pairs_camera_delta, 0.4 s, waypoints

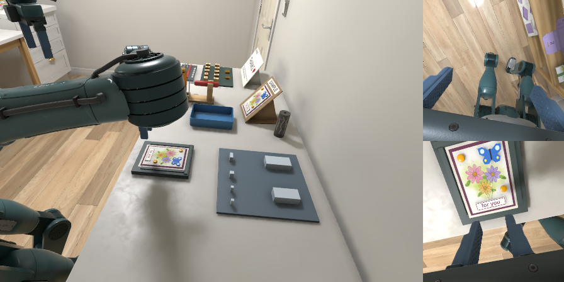R -191 -30 699, -7 80 59, -5 59 -81, 34. L -510 -274 707, -7 80 60, 76 44 -49, 110. Base. Camera 524, 7 -80 -60

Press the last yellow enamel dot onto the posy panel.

R: position x=-3 y=-14 z=-3 grip=+46 | L: position x=+0 y=+0 z=+0 | base forward=+0 left=+0 turn_left=+0.0
